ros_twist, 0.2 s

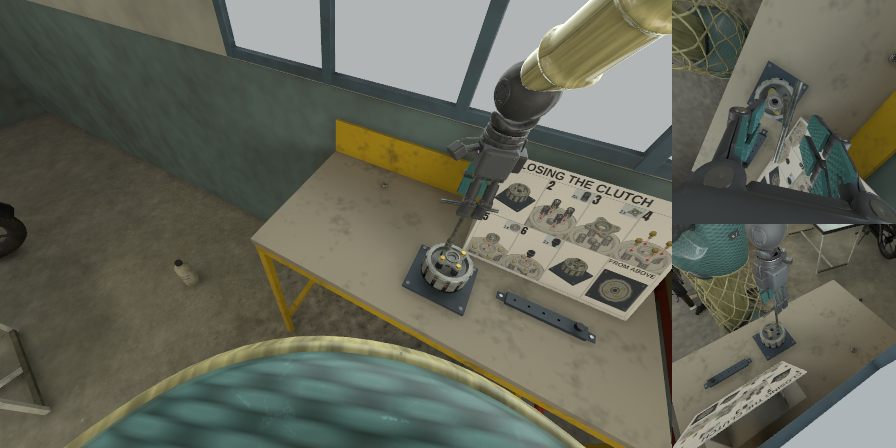R 589 -205 294, 0 0 -100, 99 -14 0, 57. Base. Camera 127 12 728, 63 10 -77, 15 -99 0

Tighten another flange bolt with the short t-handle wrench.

twist: {linear: {x: -0.003, y: -0.001, z: 0.022}, angular: {x: -0.01, y: 0.00, z: 1.83}}
gripper: {position: 0.076}
cmd_vel: {linear: {x: 0.000, y: 0.000}, angular: {z: 0.00}}
